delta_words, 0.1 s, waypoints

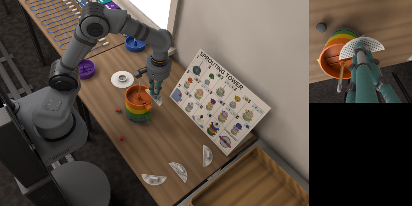R 72 910 731, 0 100 0, 92 -1 -38, 14. Base. Camera 1092, 6 80 60, 100 -8 0

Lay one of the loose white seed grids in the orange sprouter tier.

R left 33 down 2 away 29 tipaway 0 close 5 B500500500
